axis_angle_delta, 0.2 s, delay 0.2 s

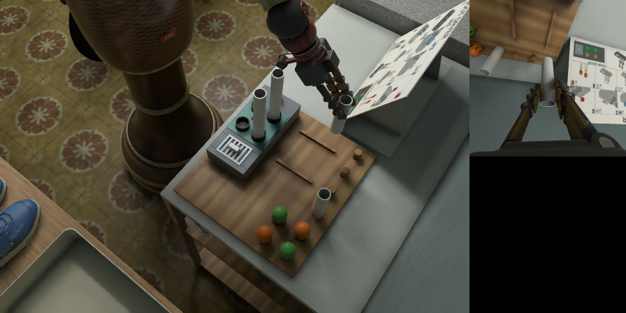R 757 142 226, 51 26 -82, -47 88 -1, 30. Camera 1053 -411 1067, -38 28 -88, 64 76 -3

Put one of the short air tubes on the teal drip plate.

position: -10.1 1.4 1.7; rotation: 0.21 0.93 0.30 0.7; gripper: 2.5
